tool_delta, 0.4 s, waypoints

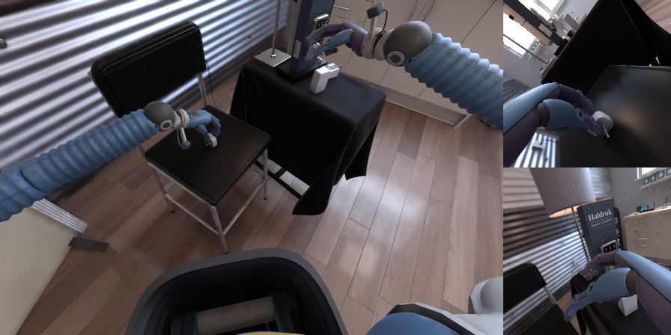R 178 283 626, -85 48 20, 17 -10 98, 71, tips 15 -2 142, 24 84 142, 6 85 142, -9 32 70. L -148 597 571, 13 97 21, -73 24 -64, 23, tips 14 -25 145, 24 -64 143, 6 -62 143, -10 -36 58. Camera 1249, 2 81 58, 100 -3 0

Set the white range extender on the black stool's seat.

R500500500500500500501t500500500i500500500m500500500r500500500 L499497486500500500524t501515499i499493500m500492500r501502507
